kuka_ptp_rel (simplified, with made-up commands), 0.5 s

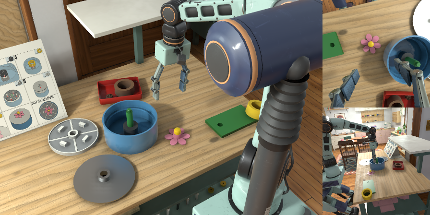R joints 62 25 76 104 -22 70 21, 459 7 175, 0 7 -100, 0 100 7, 93. Torso joints 221. Camera -370 543 932, 65 -40 -64, -53 -85 -1

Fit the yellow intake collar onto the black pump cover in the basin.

PTP_REL {A1 21.09, A2 2.31, A3 4.24, A4 3.40, A5 1.10, A6 -0.38, A7 -16.43}
